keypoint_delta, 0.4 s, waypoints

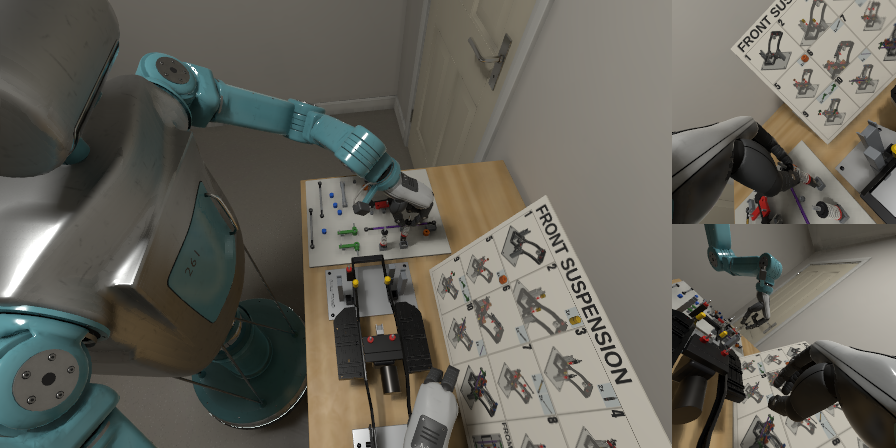R 126 587 79, 37 82 43, 32 -55 77, 12, tips 15 33 124, 21 60 125, 4 60 125. L 122 617 410, 0 100 0, -100 0 1, 3, tips 15 -33 124, 16 -59 126, 7 -44 65. Base. Camera 732, -5 83 55, 100 6 0

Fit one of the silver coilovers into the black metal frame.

R500500500501498503499502496t500500499i500500500m500500500 L489448465509500504496499488t501492498i501507498m500500500 B500500500
